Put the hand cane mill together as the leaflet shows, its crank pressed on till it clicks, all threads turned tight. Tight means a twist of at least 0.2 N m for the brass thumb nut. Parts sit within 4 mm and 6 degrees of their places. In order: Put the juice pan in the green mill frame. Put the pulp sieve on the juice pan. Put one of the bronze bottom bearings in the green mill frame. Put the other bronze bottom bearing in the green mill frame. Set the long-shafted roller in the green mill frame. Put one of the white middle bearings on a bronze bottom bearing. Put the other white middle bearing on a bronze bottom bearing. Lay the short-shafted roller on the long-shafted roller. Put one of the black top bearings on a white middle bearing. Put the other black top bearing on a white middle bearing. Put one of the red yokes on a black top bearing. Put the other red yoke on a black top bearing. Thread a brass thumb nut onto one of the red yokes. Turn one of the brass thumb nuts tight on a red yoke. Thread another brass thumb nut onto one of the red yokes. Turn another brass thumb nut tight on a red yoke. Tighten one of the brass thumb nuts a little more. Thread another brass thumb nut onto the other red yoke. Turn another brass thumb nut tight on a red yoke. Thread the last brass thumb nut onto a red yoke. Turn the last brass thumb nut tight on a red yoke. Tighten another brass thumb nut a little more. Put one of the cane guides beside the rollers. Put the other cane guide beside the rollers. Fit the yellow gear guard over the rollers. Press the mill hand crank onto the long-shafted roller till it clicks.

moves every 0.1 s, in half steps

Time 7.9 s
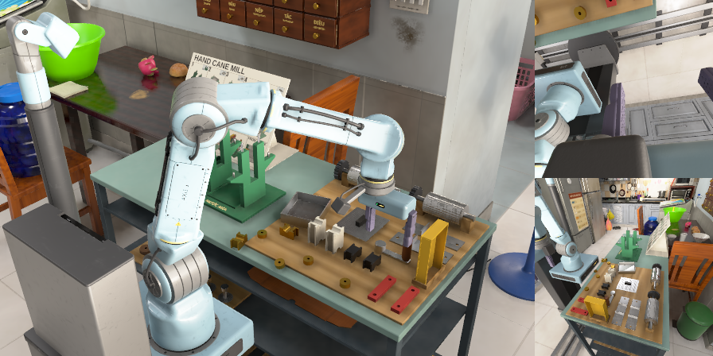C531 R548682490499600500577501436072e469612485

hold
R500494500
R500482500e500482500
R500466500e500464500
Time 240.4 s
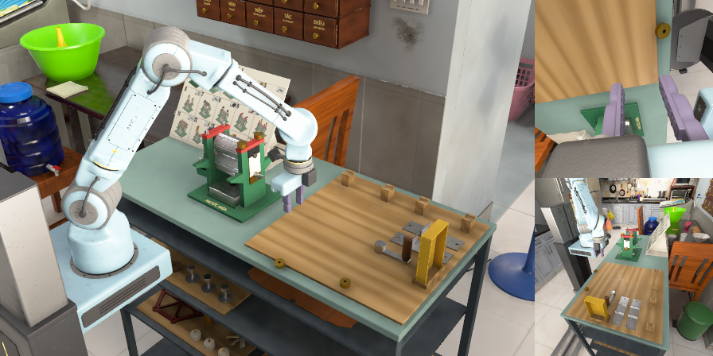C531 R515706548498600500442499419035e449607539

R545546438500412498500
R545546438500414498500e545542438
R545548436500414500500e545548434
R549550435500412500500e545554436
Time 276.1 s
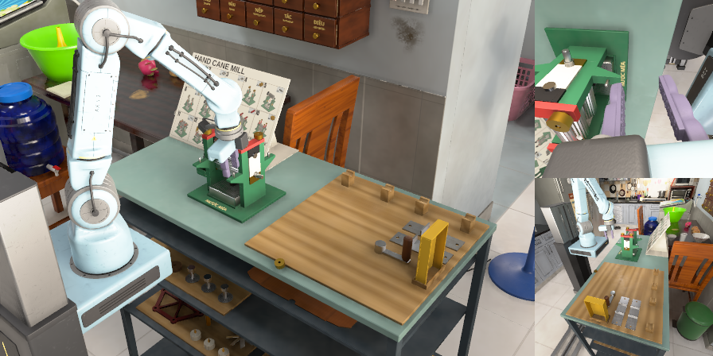C531 R475697579506599508461510409035e415593551

R525536449496424489500
R523536447496420489500
R525538449496420489500
R525540445496420487500
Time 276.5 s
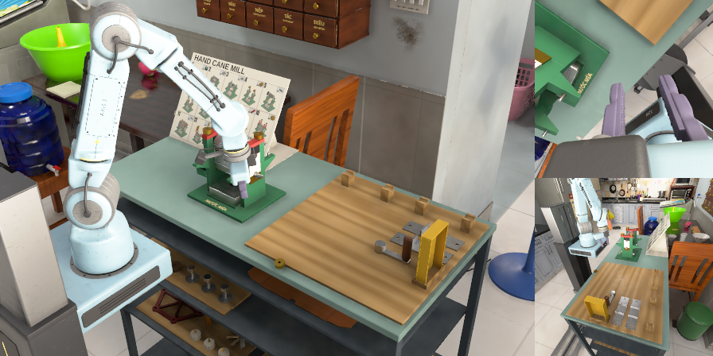C531 R480706568509599510519509402035e423595546

R527542444494418487500
R525544443492418485500
R525546443492414485500
R526544441492412485500
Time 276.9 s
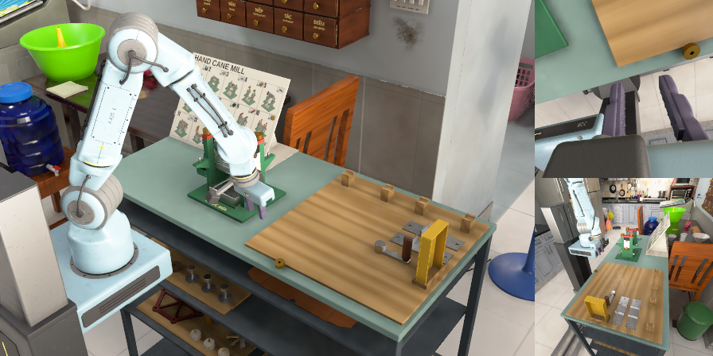C531 R485714557511599512568501427035e433599537

R528544442493412483500
R528546438491410480500
R529546436491410480500
R529544436491412482500
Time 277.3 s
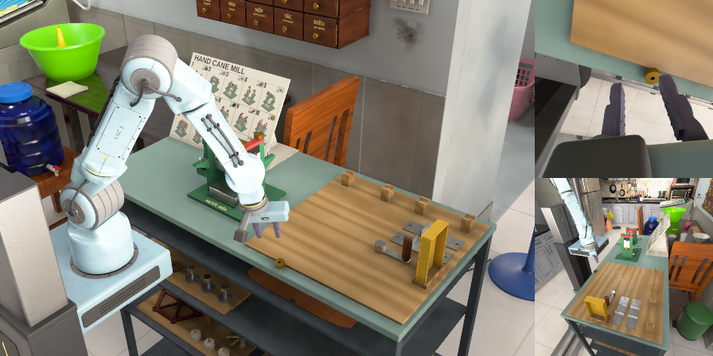C531 R492725542515598516599486494035e443606520

R525538443491422482500
R519528459492440485500
R512514476495462491500
hold
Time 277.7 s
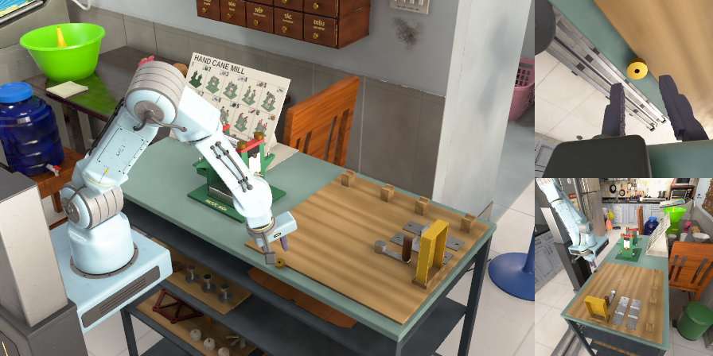C531 R496731533516597519589478540035e447613507

hold
hold
hold
R504518503
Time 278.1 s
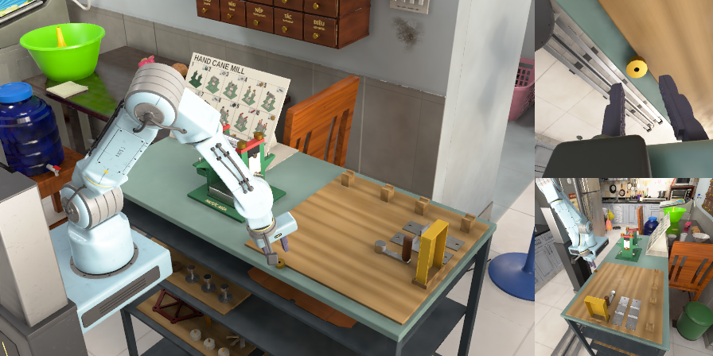C531 R496731532516597519588477541035e447613507

R505534507
R507538509502500500500
R507530507
R507524505
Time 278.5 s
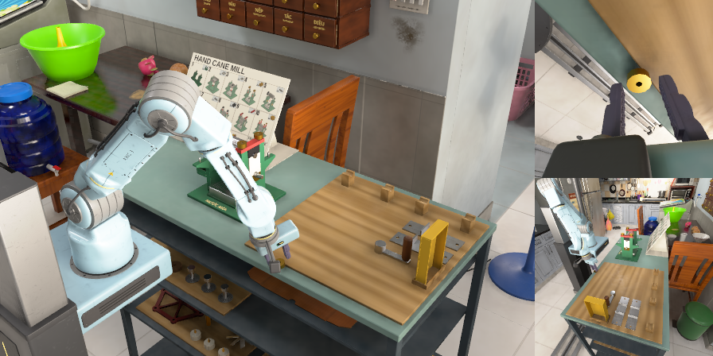C531 R498739534516597520588477541035e453618507

R505516505
R502508502
hold
hold
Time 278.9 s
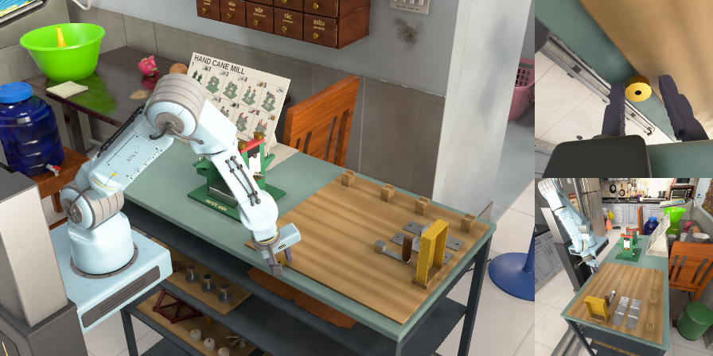C531 R498741535516597519588477541035e455619508

hold
R500498500500500500465
hold
R500500500
hold
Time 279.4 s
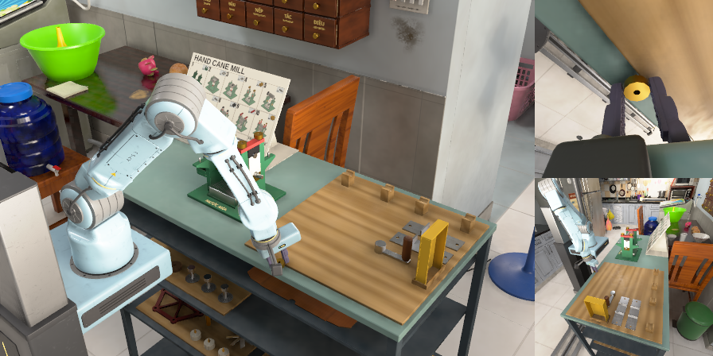C531 R498741535516597519588477541025e455619508

hold
hold
R499490504500496500500
R496468510498492502500
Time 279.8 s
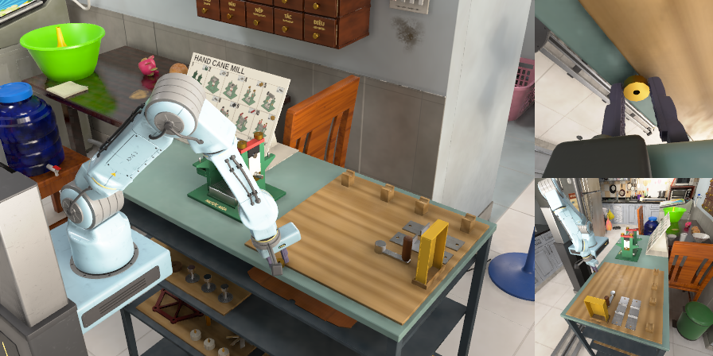C531 R498740535516597520588477542024e455619508

R492442525498482502500
R485424542496470501500
R479418553495460503500
R477416563495456505500
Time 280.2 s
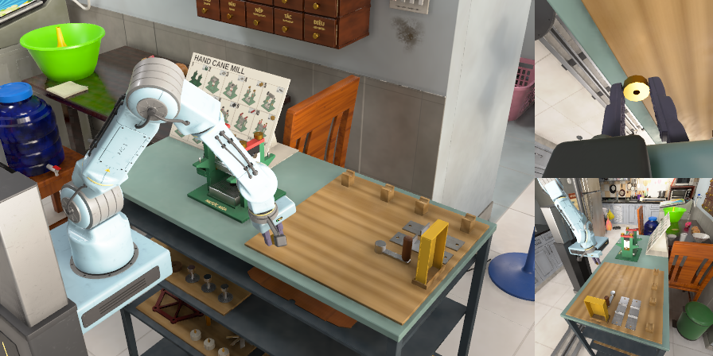C531 R495725543511598519578480560024e445611510

R477418567495458503500
R477420569495460503500
R474424573493460503500
R474426575494458501500
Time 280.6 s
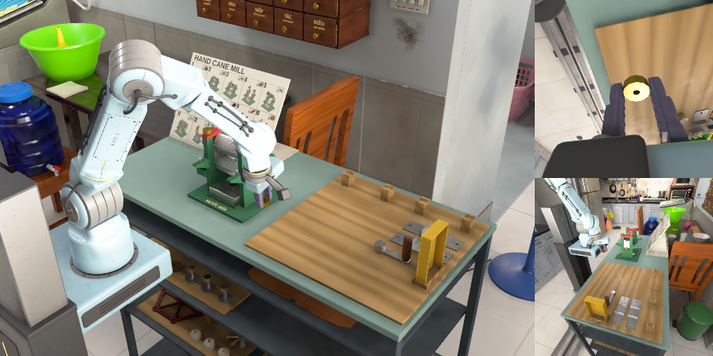C531 R491709556504598518559484579024e436604516

R475430579494456501500
R475434579494456501500
R474438583496456501500
R470442584494458501500
